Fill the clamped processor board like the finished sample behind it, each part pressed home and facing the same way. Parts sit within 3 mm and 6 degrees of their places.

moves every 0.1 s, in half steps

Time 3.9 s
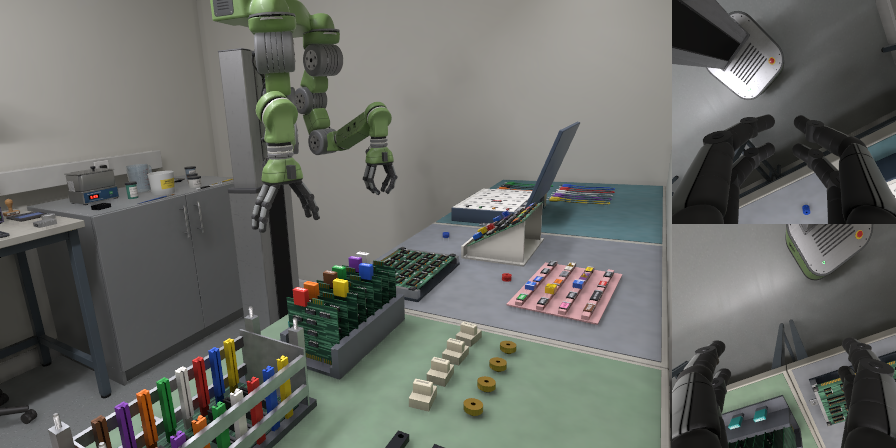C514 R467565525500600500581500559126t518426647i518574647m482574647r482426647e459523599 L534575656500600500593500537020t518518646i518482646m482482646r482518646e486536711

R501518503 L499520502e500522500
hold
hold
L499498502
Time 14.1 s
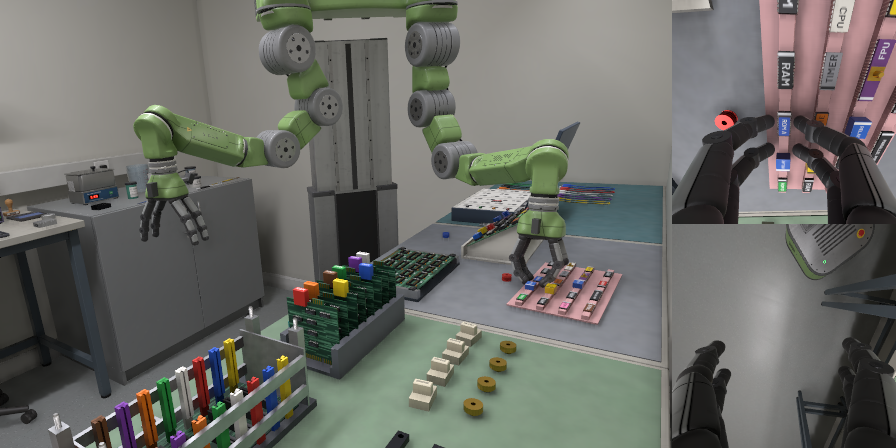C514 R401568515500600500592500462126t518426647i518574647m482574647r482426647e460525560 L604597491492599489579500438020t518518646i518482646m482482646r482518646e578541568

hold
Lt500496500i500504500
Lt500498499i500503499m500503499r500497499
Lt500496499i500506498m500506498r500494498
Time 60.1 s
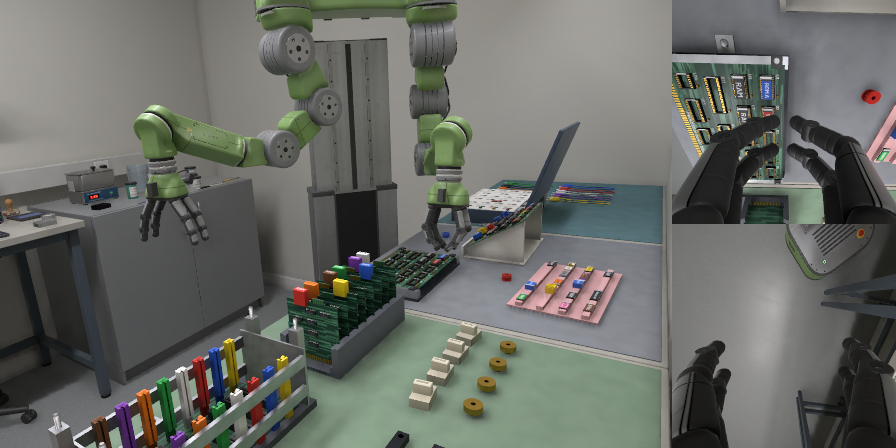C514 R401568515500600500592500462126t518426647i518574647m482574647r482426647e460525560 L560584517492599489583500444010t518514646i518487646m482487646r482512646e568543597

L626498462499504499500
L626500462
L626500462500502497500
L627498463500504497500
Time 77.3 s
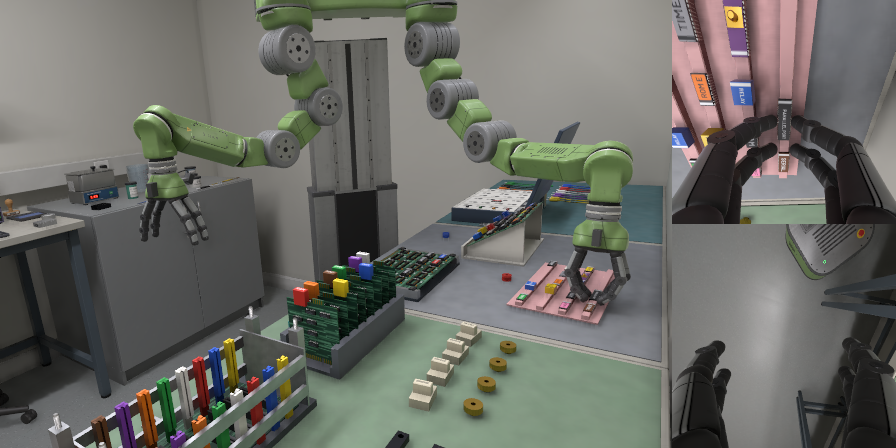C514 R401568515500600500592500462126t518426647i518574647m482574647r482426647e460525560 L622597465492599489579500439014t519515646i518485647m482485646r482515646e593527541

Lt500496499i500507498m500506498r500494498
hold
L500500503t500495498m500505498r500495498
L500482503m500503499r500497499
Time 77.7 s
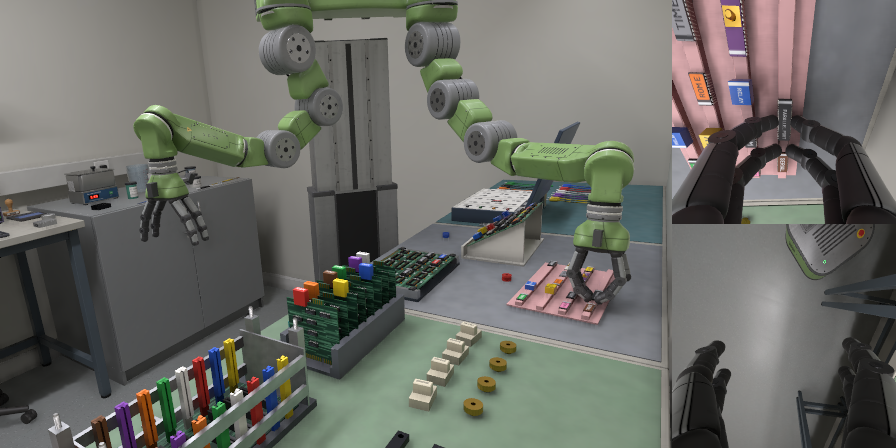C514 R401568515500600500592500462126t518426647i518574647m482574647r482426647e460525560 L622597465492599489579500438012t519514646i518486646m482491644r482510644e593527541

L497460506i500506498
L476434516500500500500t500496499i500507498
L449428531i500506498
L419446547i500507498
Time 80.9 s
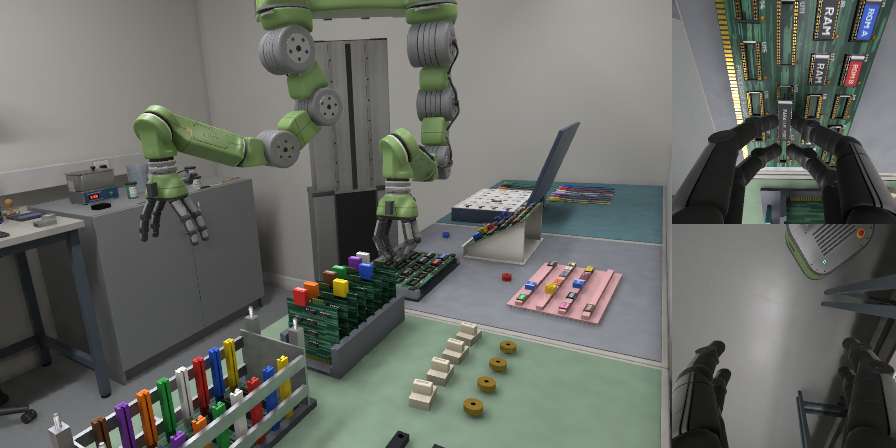C514 R401568515500600500592500462126t518426647i518574647m482574647r482426647e460525560 L531589515493599488583499445012t519514646i518486646m482491645r482510645e568545590

L501502504
L506504508
L507508510
L506512508
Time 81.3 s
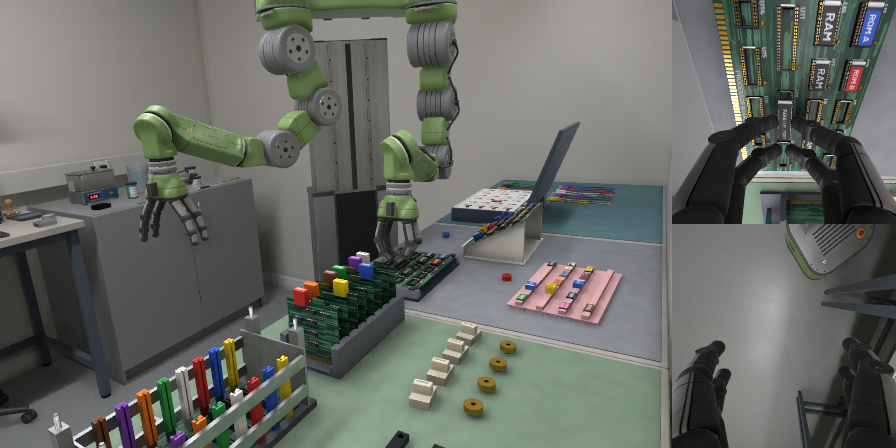C514 R401568515500600500592500462126t518426647i518574647m482574647r482426647e460525560 L531590517493599488583499445012t519514646i518486646m482491645r482509645e569545591

L504512504
L503510503
L501508501
L501506501
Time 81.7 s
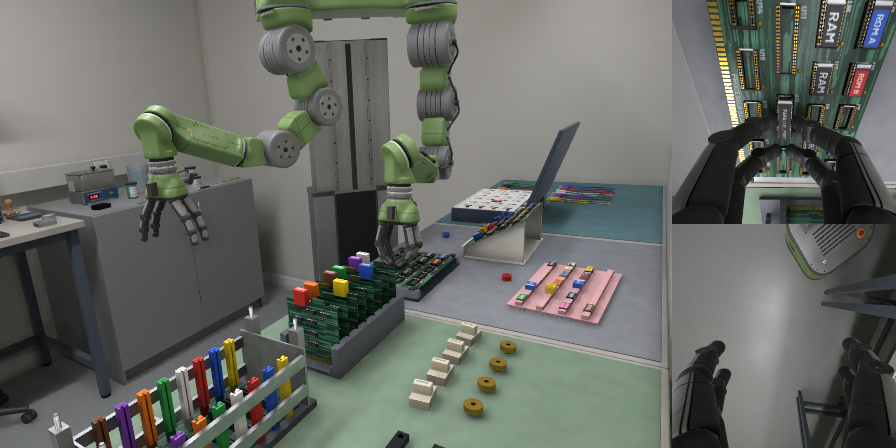C514 R401568515500600500592500462126t518426647i518574647m482574647r482426647e460525560 L532592517493599488583499445012t519514646i518486646m482491645r482509645e569545592

L501504501t500498500i500502500
L501502501t500501500i500501500
L500502503i500499500m500499500r500501500
Lt500502500i500498500m500498500r500502500
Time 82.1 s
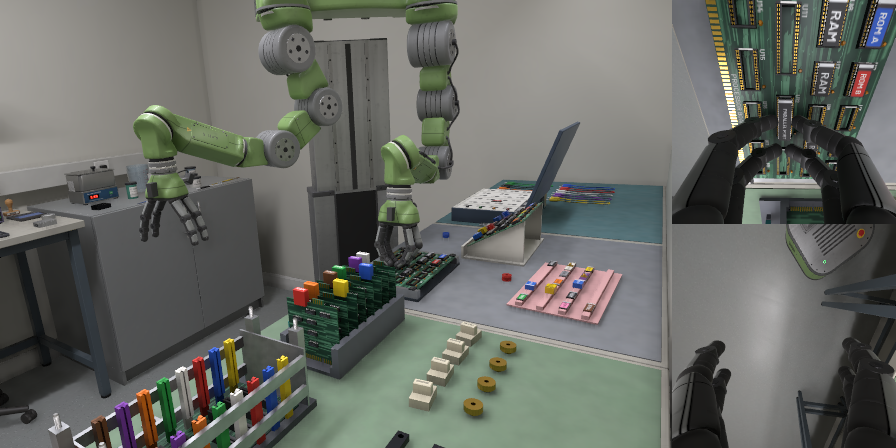C514 R401568515500600500592500462126t518426647i518574647m482574647r482426647e460525560 L532593517493599488583499445014t519516646i518486646m482491645r482510645e569546592

Lt500502500i500497500m500497500r500503500
Lm500497500r500503500
Li500497500
hold
Li500497500
hold
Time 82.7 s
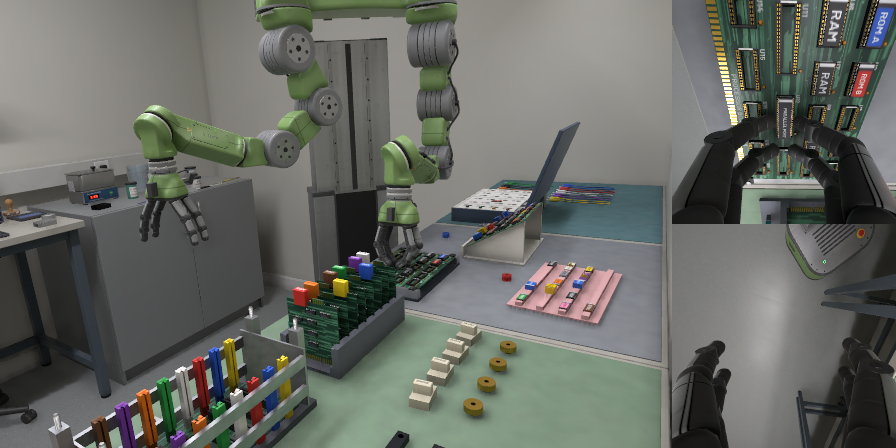C514 R401568515500600500592500462126t518426647i518574647m482574647r482426647e460525560 L532593517493599488583499445019t519517646i518483646m482487645r482513645e569546592

hold
hold
L501492501i500499501
L501484501t500498500i500500501m500499501r500501501
L501480501t500496500i500504500m500502501r500498501
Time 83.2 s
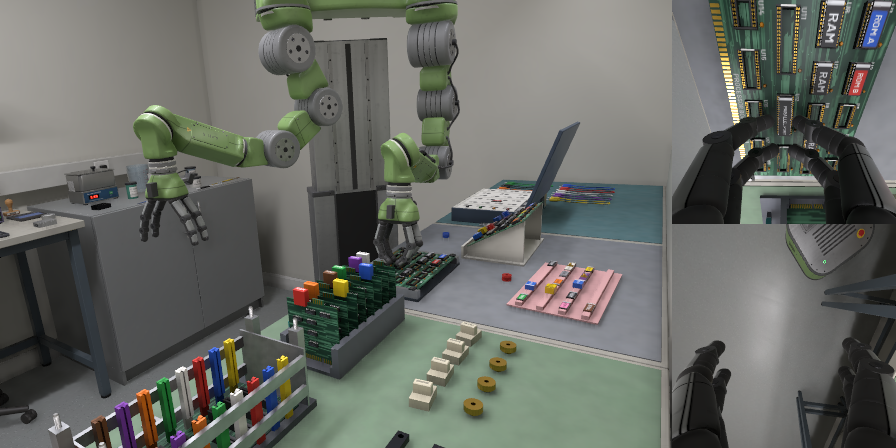C514 R401568515500600500592500462126t518426647i518574647m482574647r482426647e460525560 L532591517493599488583499444020t519517646i518481647m482487645r482513645e569545592

L501482501t500496500i500505500
L501490499t500496500i500505500m500503501r500497501
L501496499t500496500i500505500m500504500r500496500
L500500500t500496500i500505500m500504500r500496500
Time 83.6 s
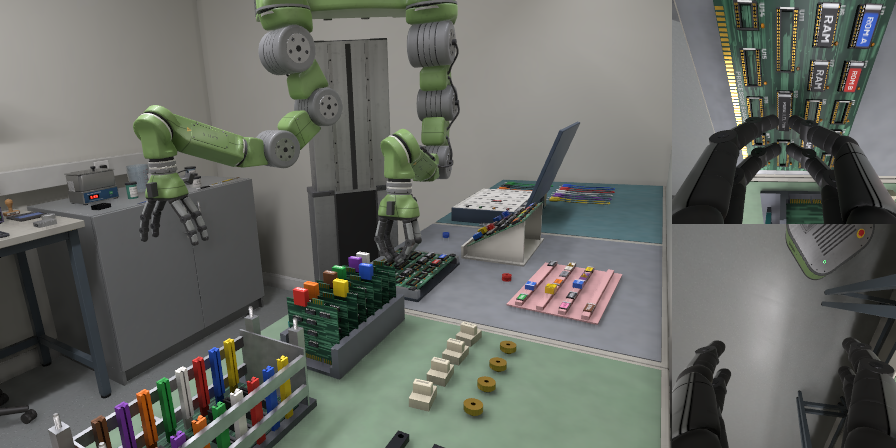C514 R401568515500600500592500462126t518426647i518574647m482574647r482426647e460525560 L532589517493599488583499445008t519511646i518487647m482490646r482510646e569545592

L500502500500500503500t500496500i500505500m500505500r500495500
L500506500t500496500i500505500m500504500r500496500
L501508501t500496500i500505500m500504500r500496500
L501512504t500496500i500505500
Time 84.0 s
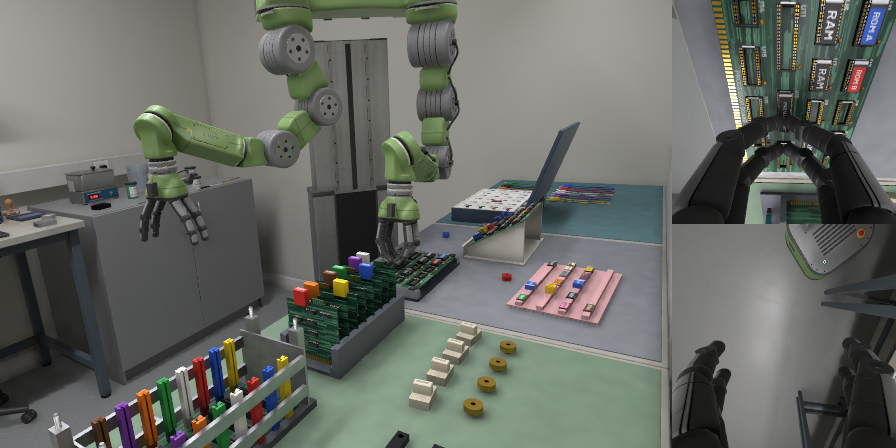C514 R401568515500600500592500462126t518426647i518574647m482574647r482426647e460525560 L531590516492599488583500445000t519507647i518492647m482493647r482507647e569545592

L501514504t500497499i500505498m500506498r500494498
L503520506t500496498i500507497m500508496r500492496
L504526504m500508496
L503528506
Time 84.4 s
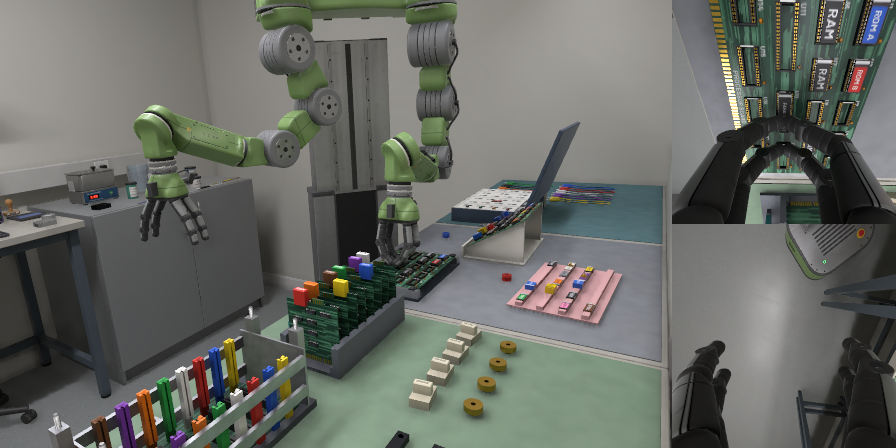C514 R401568516500600500592500462126t518426647i518574647m482574647r482426647e460525560 L531591516492599488583500444000t519506646i518494645m482494647r482506647e569545592

L504532507
L504534507
hold
hold
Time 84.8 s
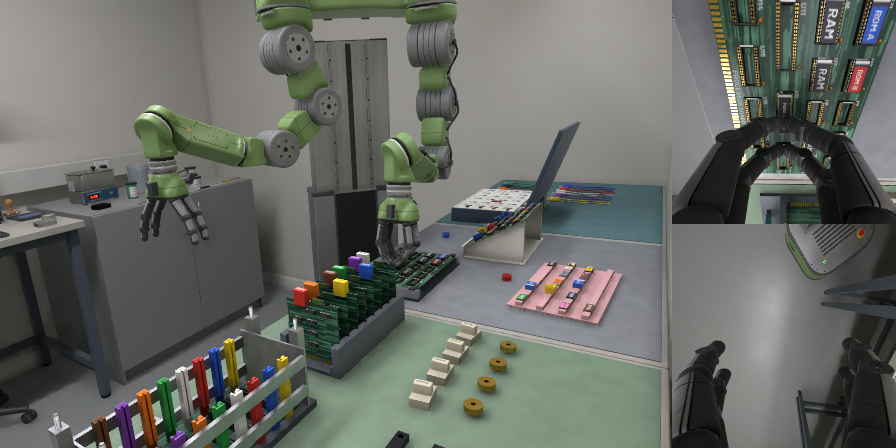C514 R401568516500600500592500462126t518426647i518574647m482574647r482426647e460525560 L531591516493599488583499445000t518506645i518494645m482494647r482506647e568545591

L504512507501500501500
L510490504i500505499r500493497
L537464486t500499499i500500501m500503498r500497498
L565446466t500506500i500493500m500494499r500506499
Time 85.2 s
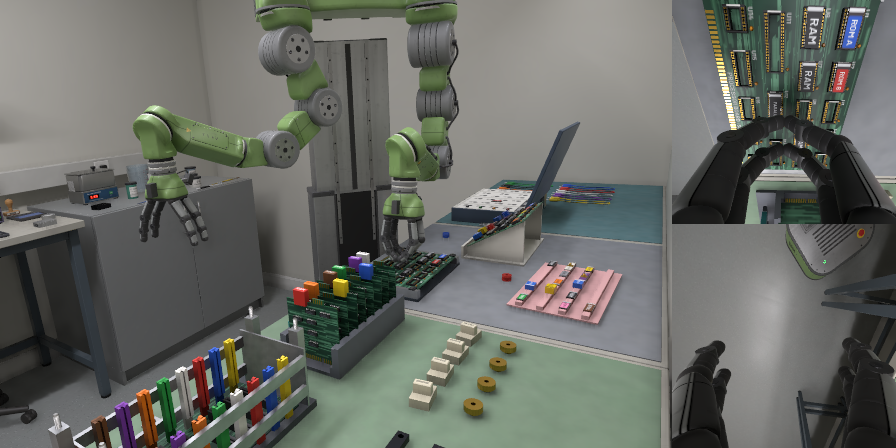C514 R401568515500600500592500462126t518426647i518574647m482574647r482426647e460525560 L536587514492599489583500444000t518507646i518494646m482494646r482507646e568545591

L590460449t500511501i500488501m500488500r500511500
L606482439497502500500t500510501r500511501
L614496436497504500500r500508501
L619500440497504500500
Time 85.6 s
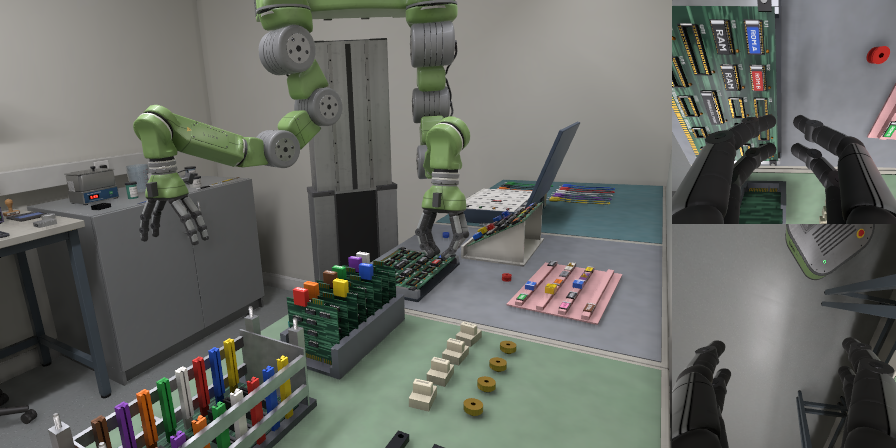C514 R401568515500600500592500462126t518426647i518574647m482574647r482426647e460525560 L558583502491599488582501443019t518518647i518483647m482483647r482517647e567544584

L623500450497502500500
L627498463497502500500m500499500
L630498480497502500500
L633498497497504500500
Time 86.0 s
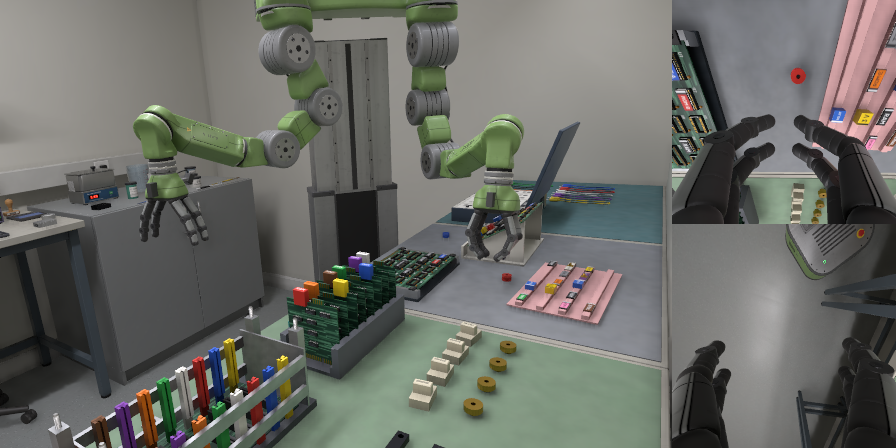C514 R401568515500600500592500462126t518426647i518574647m482574647r482426647e460525560 L581583495489599487581501442020t518518647i518482647m482482647r482518647e571542576

L633500514497504500500
L630498525497502500500
L627500537497502500500
L626502541497504500500
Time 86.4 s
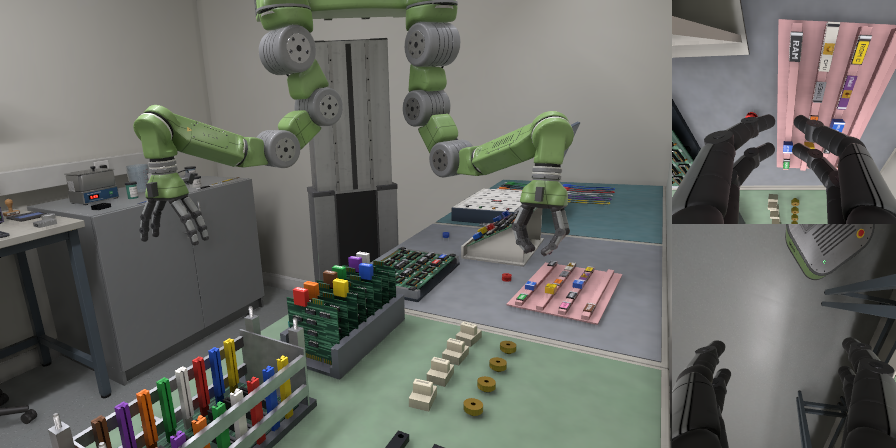C514 R401568515500600500592500462126t518426647i518574647m482574647r482426647e460525560 L611583501487598485580501439020t518518647i518482647m482482647r482518647e578540573

L617514541
L600526535499502499500
L567536524
L530538513
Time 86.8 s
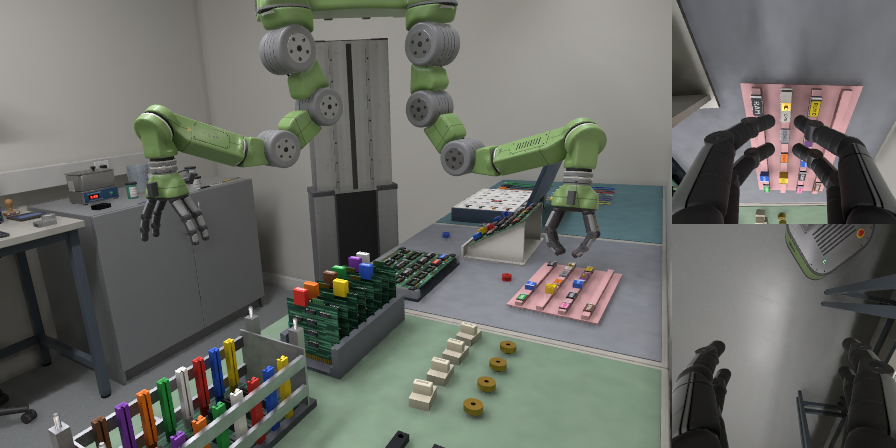C514 R401568515500600500592500462126t518426647i518574647m482574647r482426647e460525560 L629589507486598484579501438020t518518647i518482647m482482647r482518647e585540572

L507526504
L499510501499500499500
hold
hold
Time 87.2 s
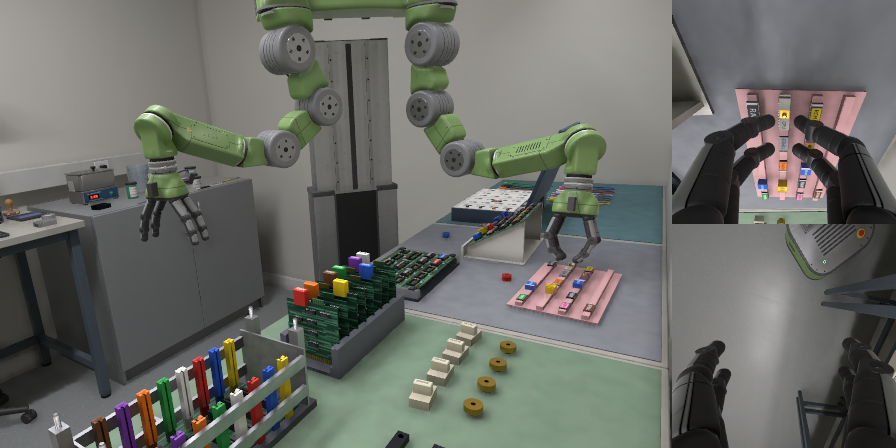C514 R401568515500600500592500462126t518426647i518574647m482574647r482426647e460525560 L629591507487598483579500438020t518518647i518482647m482482647r482518647e585540572

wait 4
L500498503
hold
hold
hold
L500512503
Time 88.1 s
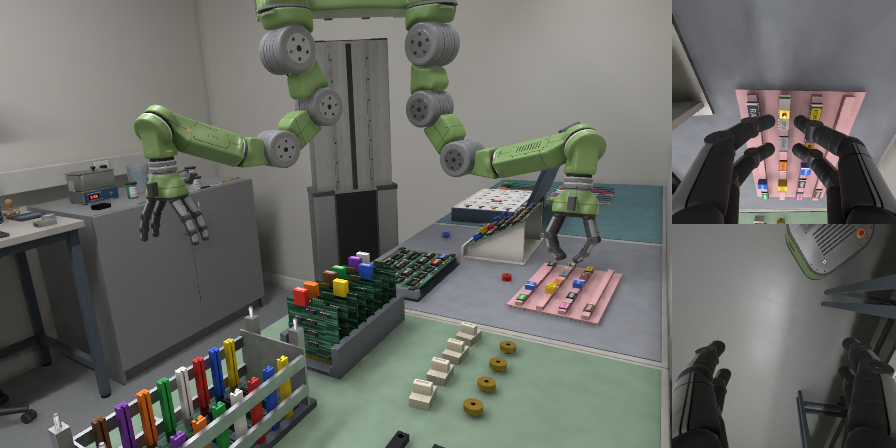C514 R401568515500600500592500462126t518426647i518574647m482574647r482426647e460525560 L629591507487598483579500438020t518518647i518482647m482482647r482518647e585540572

L500524503
L499526501
L500520500
L501514501
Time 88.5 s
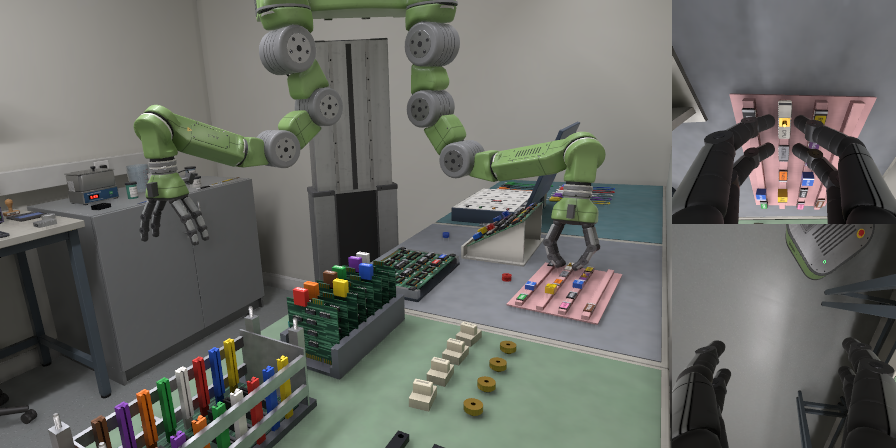C514 R401568515500600500592500462126t518426647i518574647m482574647r482426647e460525560 L629596507487598484579500438020t518518647i518482647m482482647r482518647e584541573

L500508503t500496500i500503500m500503500r500497500
Lt500497499i500503499m500503499r500497499
Lt500494498i500508498m500507498r500492498
L500504503t500495498i500508498m500507498r500493498
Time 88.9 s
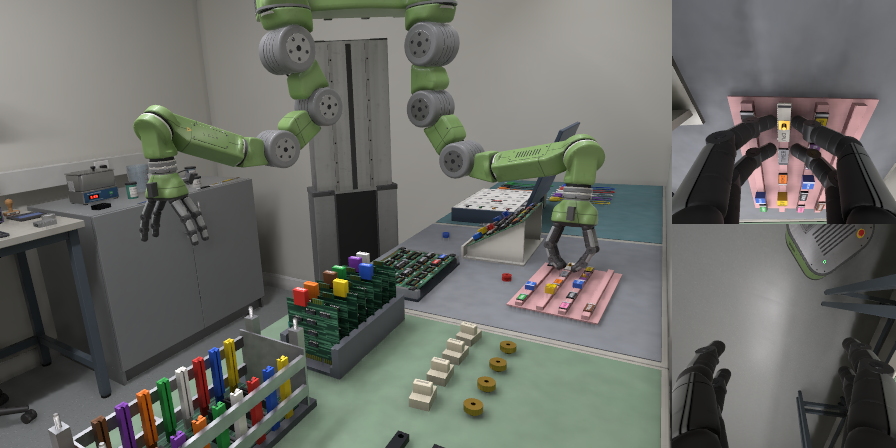C514 R401568515500600500592500462126t518426647i518574647m482574647r482426647e460525560 L629597507487598484579500438014t518515646i518485646m482485646r482515646e584541573

L500498503r500494498
L500480503
L494456500i500504499m500501500r500499500
L469434494t500497499m500499500r500501500
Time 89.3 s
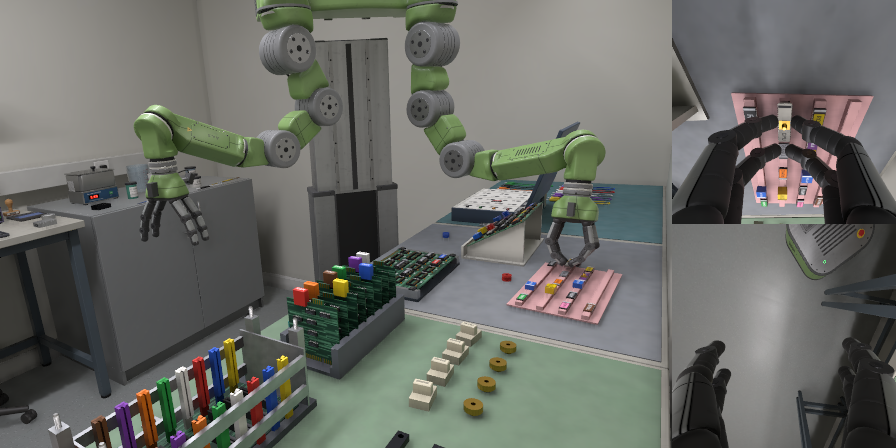C514 R401568515500600500592500462126t518426647i518574647m482574647r482426647e460525560 L629593507487598484579500438012t518514646i518486646m482490645r482509644e584541573

L436428487
L402452479
L378478472501498501500
L368496470501496501500
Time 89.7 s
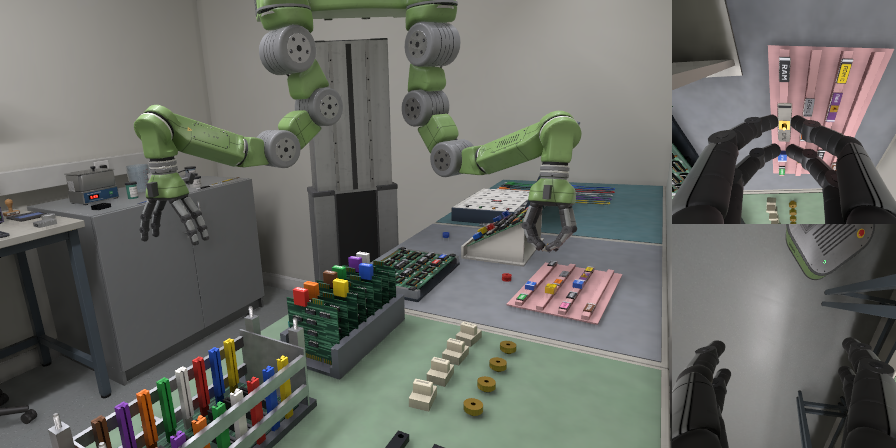C514 R401568515500600500592500462126t518426647i518574647m482574647r482426647e460525560 L614583503488598483579500438012t518514646i518486646m482489645r482510644e578541575

L366500473i500505498m500501500r500499500
L364500478499498501500t500496499i500506498m500502500r500498500
L363500485499498501500
L364500489499496501500
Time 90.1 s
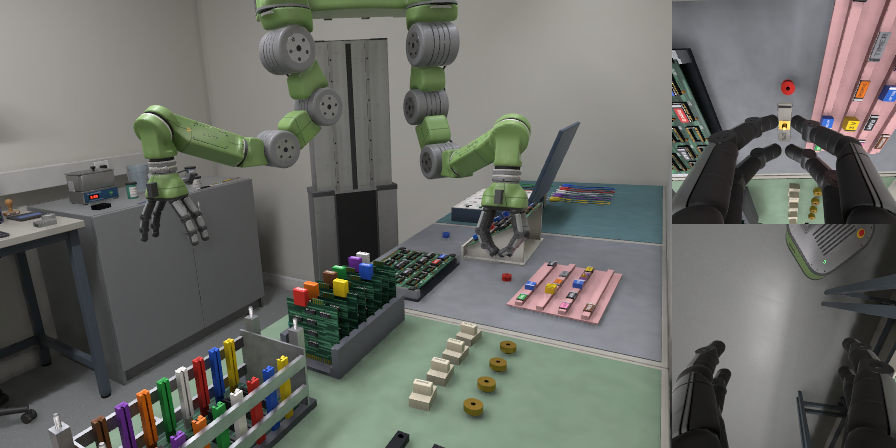C514 R401568515500600500592500462126t518426647i518574647m482574647r482426647e460525560 L583583497489598483580499440012t518514646i518486646m482490645r482509644e571543579

L363500496t500495499i500506498
L361500503500498503500
L363500510500498503500
L364500514500496503500
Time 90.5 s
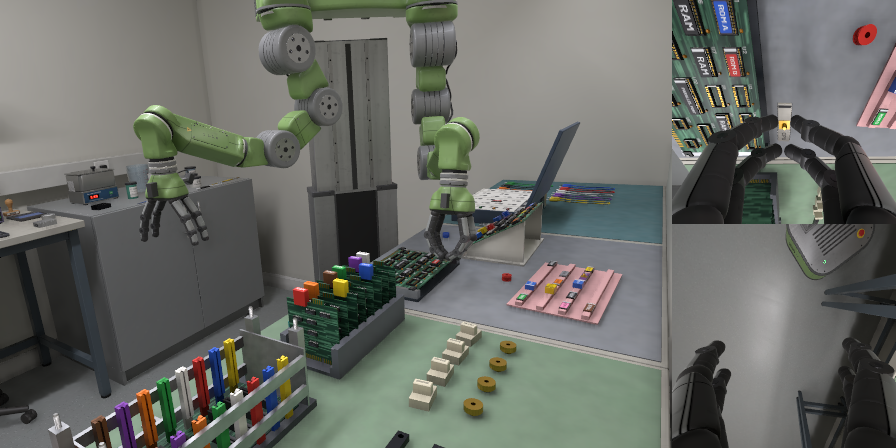C514 R401568515500600500592500462126t518426647i518574647m482574647r482426647e460525560 L554583497489598483582499442012t518514647i518486646m482491645r482509644e567544581

L364500517
L369506519500498503500
L383512519500498503500
L417522513
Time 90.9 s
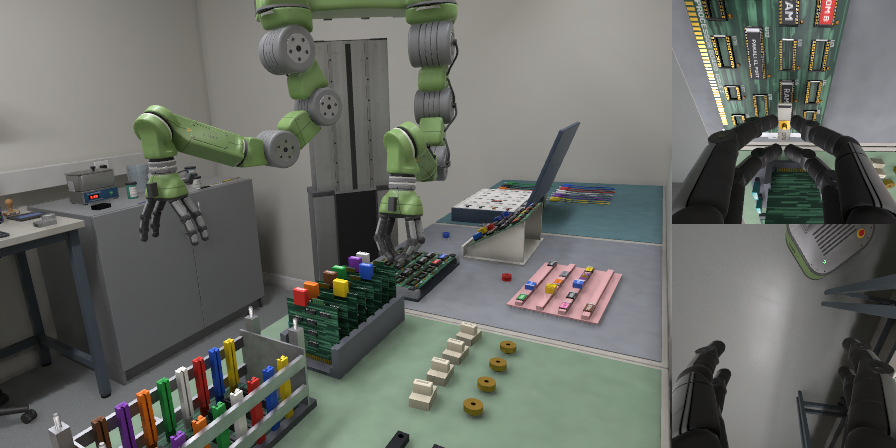C514 R401568515500600500592500462126t518426647i518574647m482574647r482426647e460525560 L527584500490598483583499444012t518514647i518486646m482491645r482508644e563544579

L453530507
L482522504
L496508504
Lt500497498i500505498m500499500r500501500
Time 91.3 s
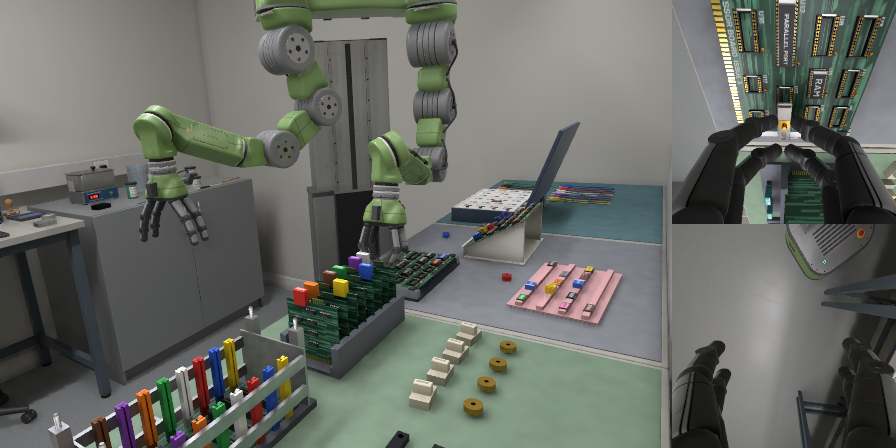C514 R401568515500600500592500462126t518426647i518574647m482574647r482426647e460525560 L521588501489598483583500444012t518514647i518486646m482491645r482508644e562545578

hold
hold
hold
hold
hold
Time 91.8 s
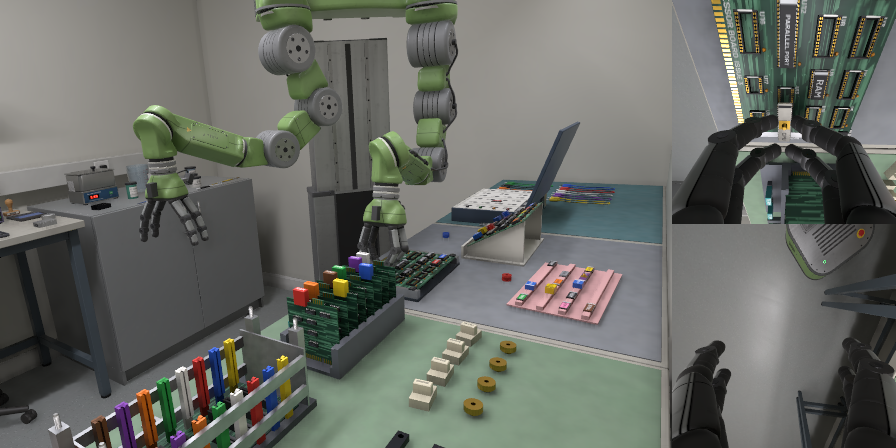C514 R401568515500600500592500462126t518426647i518574647m482574647r482426647e460525560 L521588501488598483583500444012t518514646i518486646m482490645r482509644e562545579

hold
hold
hold
L503498503
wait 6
L507502507
L509506511
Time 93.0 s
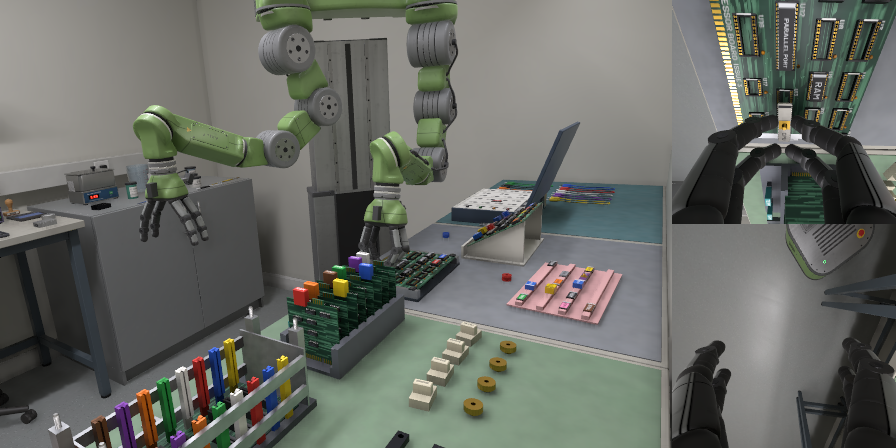C514 R401568515500600500592500462126t518426647i518574647m482574647r482426647e460525560 L522589502488598483583500444012t518514646i518486646m482490645r482509644e562545579

L508510511
L506510508
L503510506
L503510503
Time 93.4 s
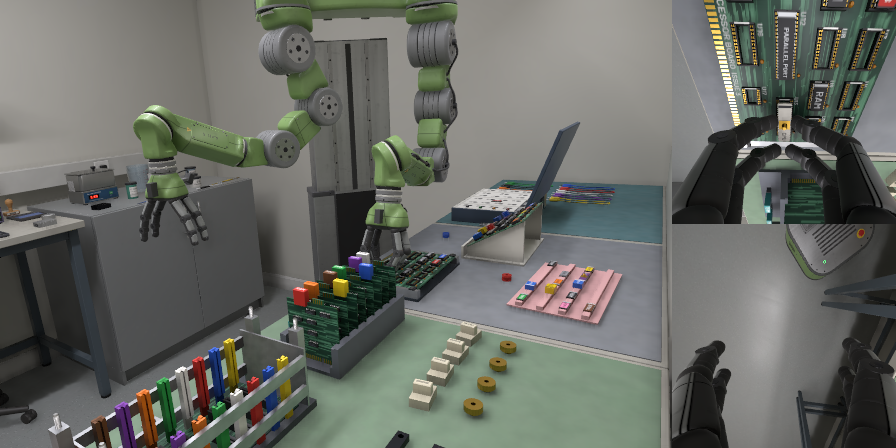C514 R401568515500600500592500462126t518426647i518574647m482574647r482426647e460525560 L522591503488598483583500444012t518514646i518486646m482490645r482509644e563545581

L501508501
L501504501t500497499i500503499
L501502501t500499500i500501500
L503502503t500501500i500499500
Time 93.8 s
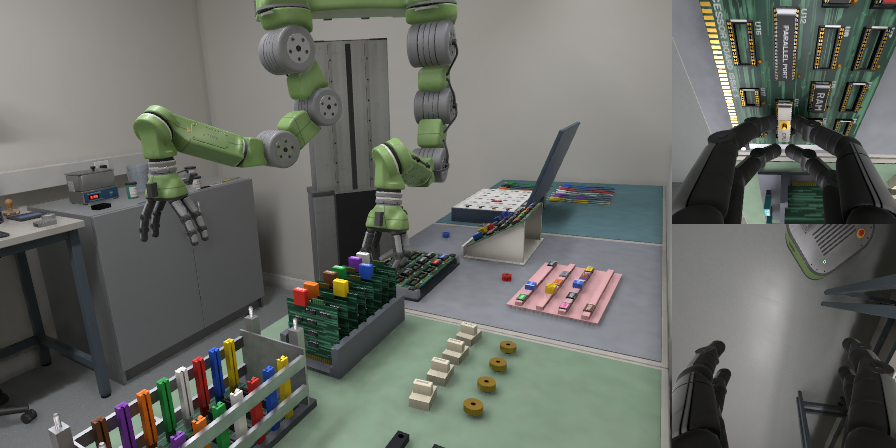C514 R401568515500600500592500462126t518426647i518574647m482574647r482426647e460525560 L522592503488598483583500444013t518514646i518486646m482490645r482509644e563545581

Lt500502500i500499500m500498500r500502500
Lt500502500i500498500m500497500r500503500
L501500501t500502500
Lt500501500
Li500499500
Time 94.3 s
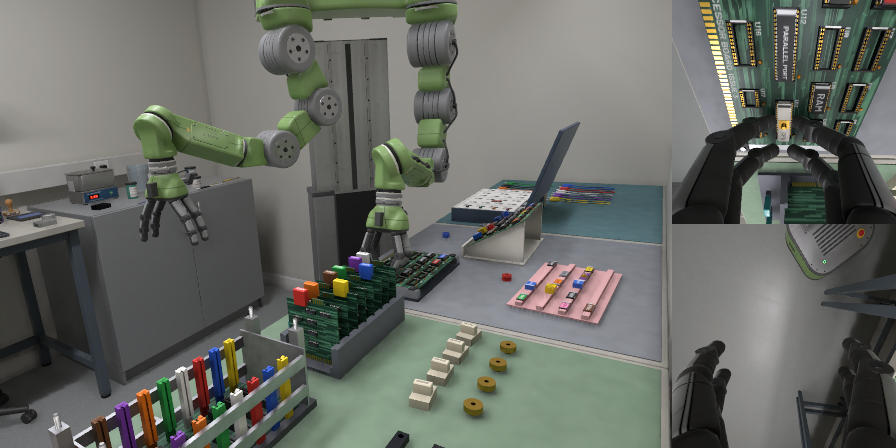C514 R401568515500600500592500462126t518426647i518574647m482574647r482426647e460525560 L522592503488598483583500444017t518517646i518484646m482487645r482512644e563545581

Li500499500
L501494501
L503488503t500498500i500502500m500499502r500502502
L503486506503500497500t500496500i500504500m500501502r500500502
L504488507510500493500r500499502
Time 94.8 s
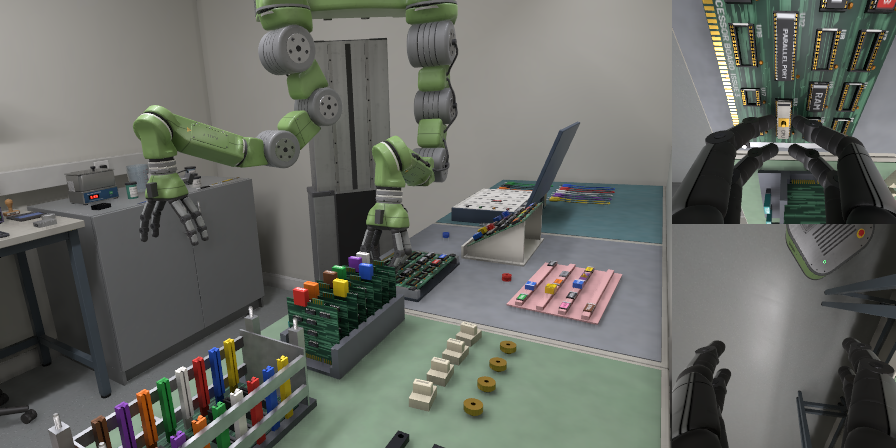C514 R401568515500600500592500462126t518426647i518574647m482574647r482426647e460525560 L523591503489598484583500444014t518515646i518485646m482486646r482514646e563545581

L504490510516500490500t500496500i500504500m500504500r500497500
L506494508517500489500t500496500i500504500m500505500r500495500
L506498508517500489500t500496500i500504500m500505500r500495500
L506502508517500489500t500496500i500504500m500505500r500496500
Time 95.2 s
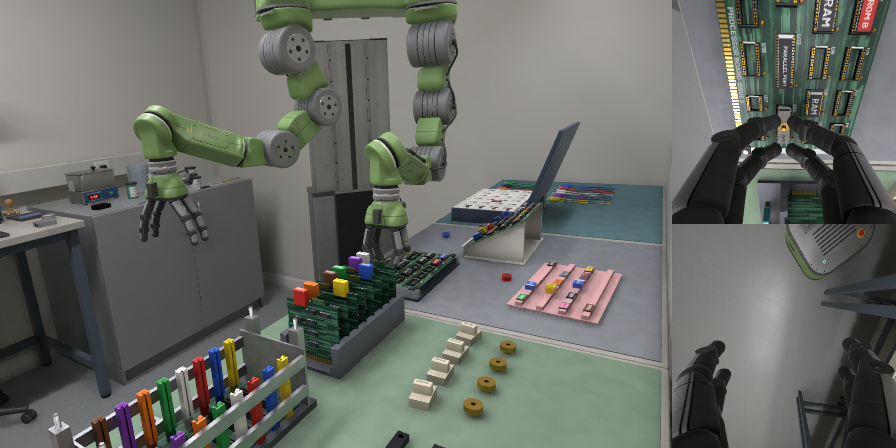C514 R401568515500600500592500462126t518426647i518574647m482574647r482426647e460525560 L524590505496600494583500444006t518511646i518489646m482490647r482510646e560543575

L503506506510500493500t500496500i500504500m500505500r500495500
L504510504t500496500i500504500r500496500
L503510503t500496500i500504500
L503514506t500497499i500505498m500506497r500494497
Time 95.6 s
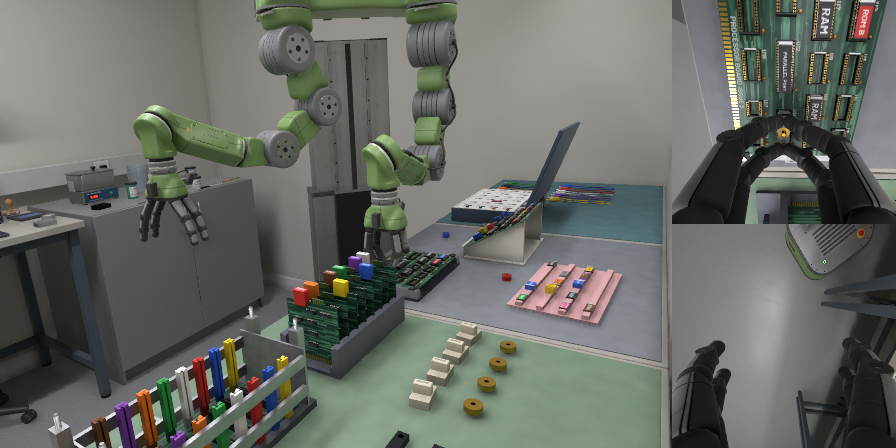C514 R401568515500600500592500462126t518426647i518574647m482574647r482426647e460525560 L524591505500600500583500444000t518506647i518492647m482493647r482507647e559543573

L504520507t500495498i500508497m500510496r500491496
L504526507
L507528507
L506534508
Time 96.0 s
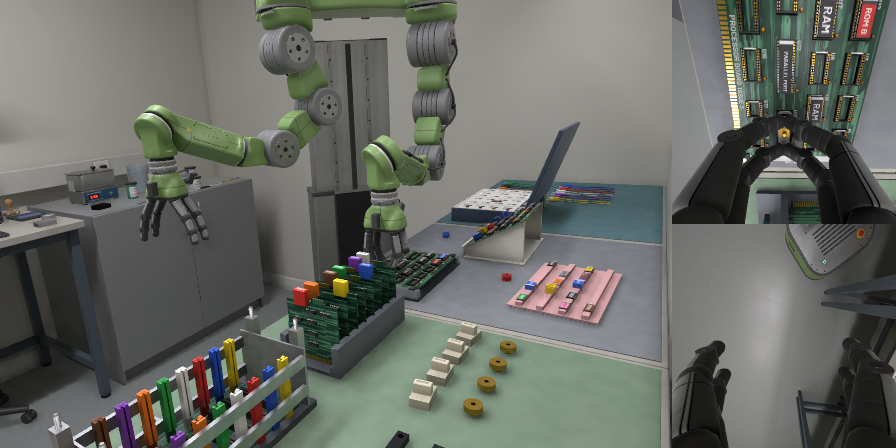C514 R401568516500600500592500462126t518426647i518574647m482574647r482426647e460525560 L524591506500600499583499444000t518506646i518494646m482494647r482506646e559543573

hold
hold
hold
L507514507
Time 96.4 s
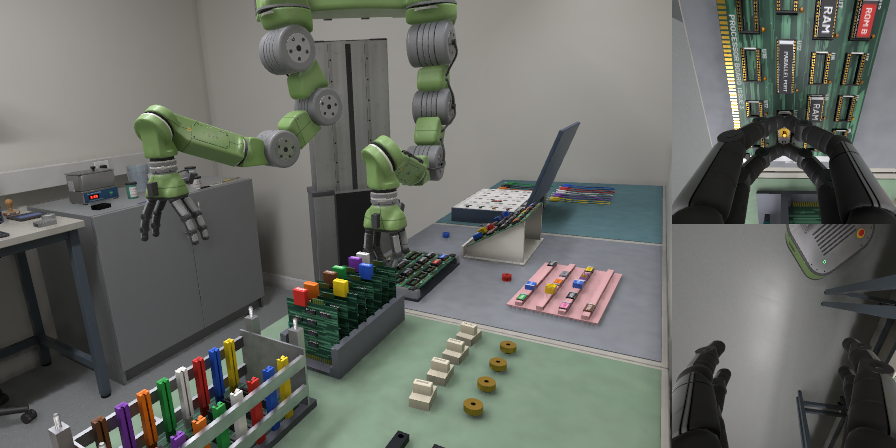C514 R401568516500600500592500462126t518426647i518574647m482574647r482426647e460525560 L524591506500600498583499444000t518506646i518494646m482494646r482506646e559543573

L513492507t500495498i500506498r500492497
L542468500t500499499i500501499m500503498r500497498
L576446491t500507500i500494500m500494500r500505500
L607460489499500501500t500511500i500489500m500488500r500511500
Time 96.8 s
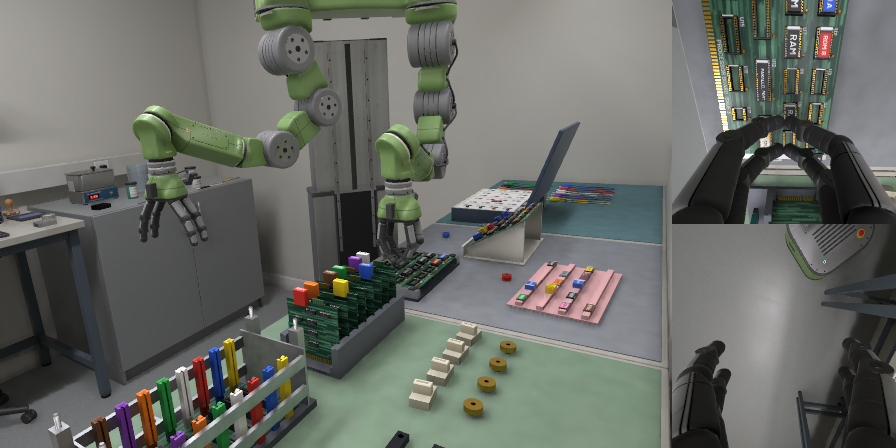C514 R401568515500600501592500462126t518426647i518574647m482574647r482426647e460525560 L535585504500600500583500444002t518510646i518492646m482492646r482508646e561542574

L624482486497502503500t500510500i500489500m500488500r500511500
L631496481496502501500
L634498479496502501500t500503500m500496500
L631500479496504501500
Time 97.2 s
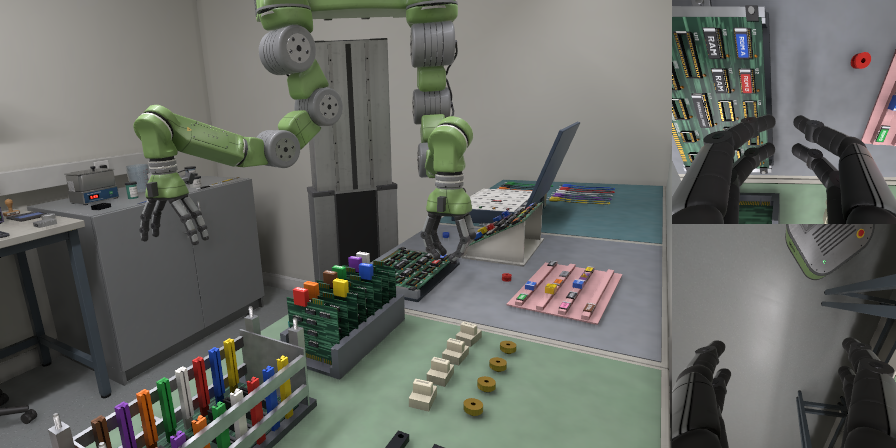C514 R401568515500600500592500462126t518426647i518574647m482574647r482426647e460525560 L562584501497600497582501443020t518518646i518482646m482482646r482518646e567541577

L634500479496504501500
L633498480494504500500
L634498481494502500500
L634498481493502501500
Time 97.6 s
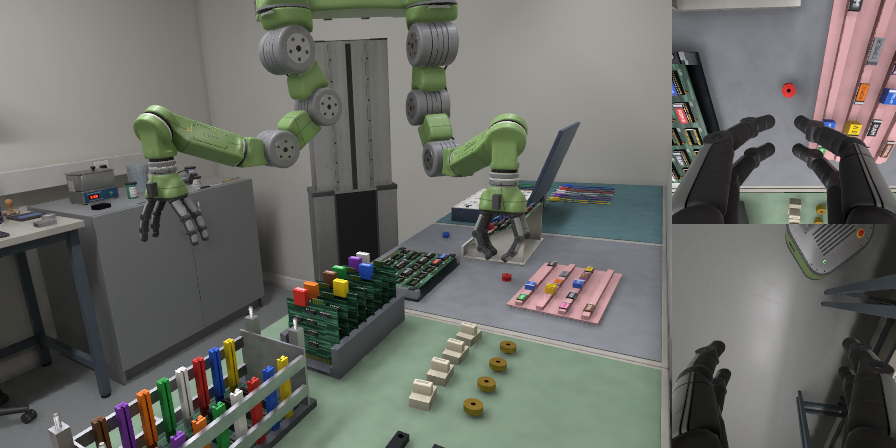C514 R401568515500600500592500462126t518426647i518574647m482574647r482426647e460525560 L589584496494600494581501441020t518519646i518482646m482482646r482518646e572540573

L634498481494502503500
L633498480496504501500
L633500480494504500500
L624512483494502500500
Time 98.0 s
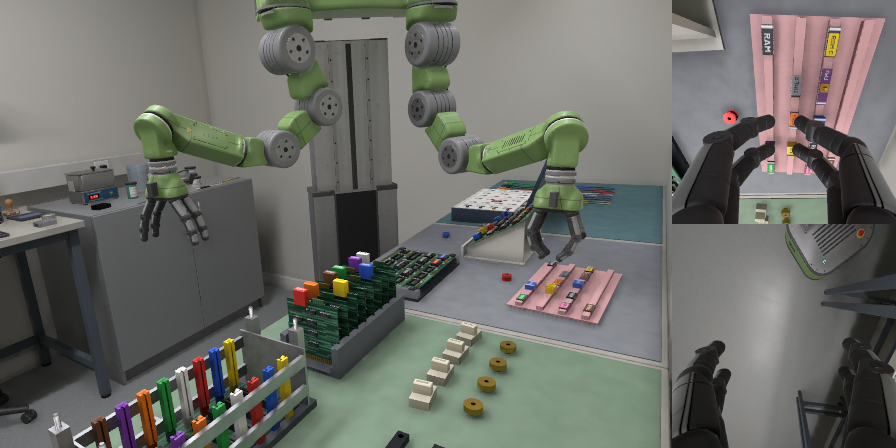C514 R401568515500600500592500462126t518426647i518574647m482574647r482426647e460525560 L616584492492599491579501439020t518519646i518482646m482482646r482518646e582537564

L609524484494502500500
L571534491
L534536497
L507526501499500499500
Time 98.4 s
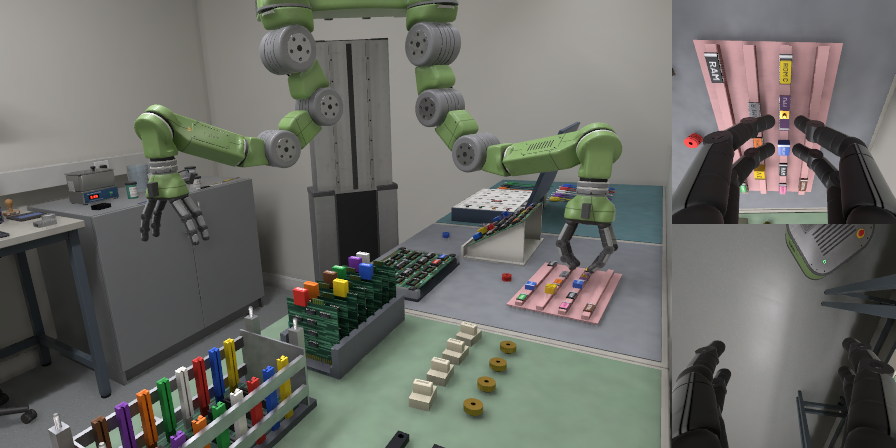C514 R401568515500600500592500462126t518426647i518574647m482574647r482426647e460525560 L629591490491599490578500438020t518519646i518482646m482482646r482518646e590535559

hold
L499500501
hold
hold
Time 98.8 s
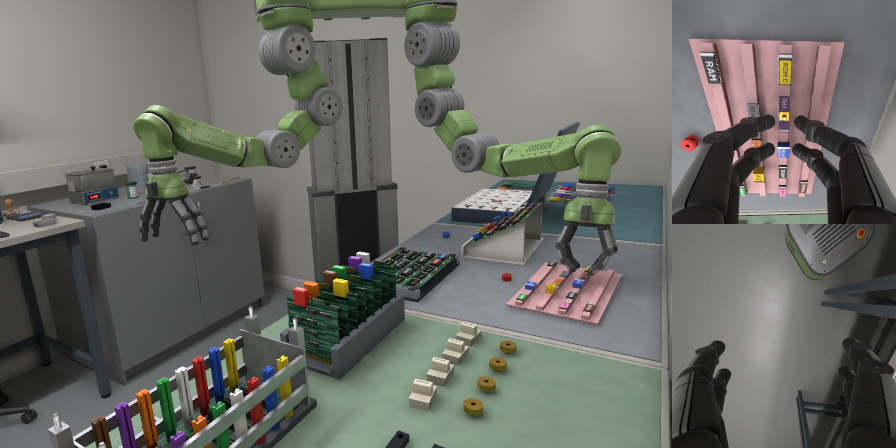C514 R401568515500600500592500462126t518426647i518574647m482574647r482426647e460525560 L629592490492599489578500438020t518519646i518482646m482482647r482518646e590536559

hold
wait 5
L499498501
hold
hold
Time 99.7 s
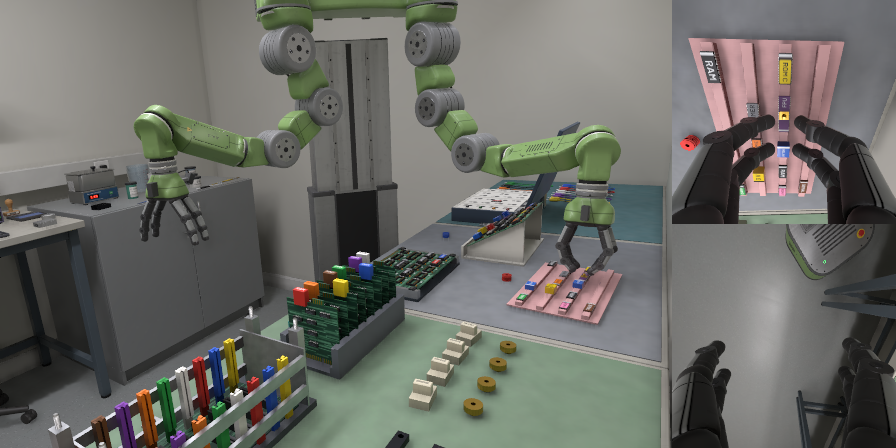C514 R401568515500600500592500462126t518426647i518574647m482574647r482426647e460525560 L629592490492599489578500438020t518519646i518482646m482482647r482518646e590536559

hold
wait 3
L499514501
L499526501
L499528501499498501500
